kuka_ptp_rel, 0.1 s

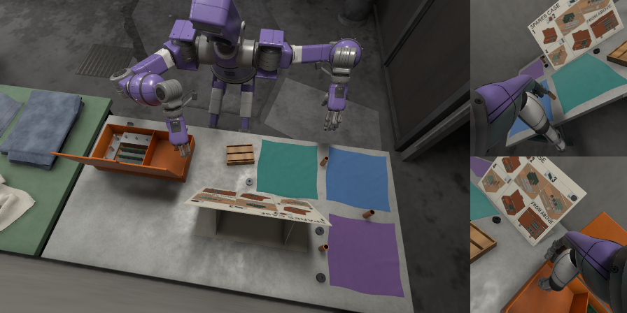R joints 127 39 -65 107 -109 89 -134, 561 -90 133, -1 0 -100, 95 30 -1, 43, tips 15 18 124, 23 76 126, 6 76 125, -10 40 66. L joints 136 109 -62 123 95 -88 21, 355 437 157, 0 0 -100, -100 -10 0, 96, tips 15 12 123, 21 -106 124, 4 -106 125, -13 -107 122. Torso joints 274. Base. Camera 1001 157 955, -46 -6 -89, -14 99 1

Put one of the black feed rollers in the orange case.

R: PTP_REL {A1 0.11, A2 -2.41, A3 -0.44, A4 -0.99, A5 -0.53, A6 -0.33, A7 0.42}
R: GRIP(40.2)
R: SET_thumb({thumb_x -0.5, thumb_y -3.5, thumb_z 0.5})
R: SET_index({index_x 0.0, index_y 1.6, index_z 0.4})
R: SET_middle({middle_x 0.0, middle_y 1.9, middle_z 0.5})
R: SET_ring({ring_x 0.0, ring_y 0.1, ring_z 1.3})
L: PTP_REL {A1 0.00, A2 -0.02, A3 0.03, A4 0.03, A5 0.00, A6 -0.03, A7 0.05}
